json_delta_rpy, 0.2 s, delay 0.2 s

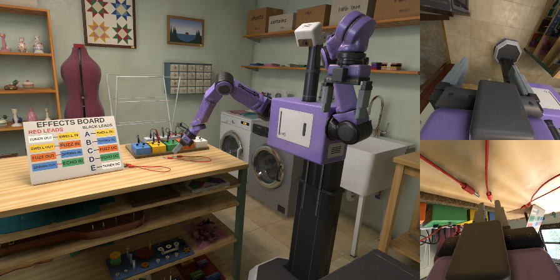R 452 -591 915, 53 -36 -77, 56 83 0, 22. L 384 394 1303, 0 0 -100, 0 -100 0, 94. Base. Camera 1085 863 1413, -50 -83 -26, -86 50 3

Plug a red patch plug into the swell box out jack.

{"right": {"position": {"x": 4.0, "y": -2.3, "z": -10.1}}}
